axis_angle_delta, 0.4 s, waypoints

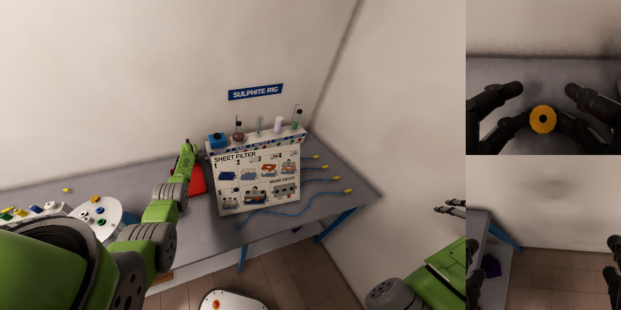R 425 -612 1119, 33 -47 -82, -82 -57 0, 126, tips 18 -74 147, 18 74 147, -18 74 147, -18 -74 147. L 763 422 849, 56 31 -77, 48 -88 0, 42, tips 18 29 146, 18 -29 147, -18 -21 147, -18 21 147. Base. Camera 114 17 1580, 69 15 -70, 21 -98 0

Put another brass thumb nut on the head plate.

right position: 0.0 0.0 0.0; thumb: 0.0 0.0 0.0; index: 0.0 0.0 0.0; middle: 0.0 0.0 0.0; ring: 0.0 0.0 0.0
left position: 0.0 0.0 0.0; gripper: 4.1; thumb: 0.0 0.0 0.0; index: 0.0 0.0 0.0; middle: 0.0 1.7 -0.6; ring: 0.0 -1.7 -0.6
base: 0.0 0.0 0.0
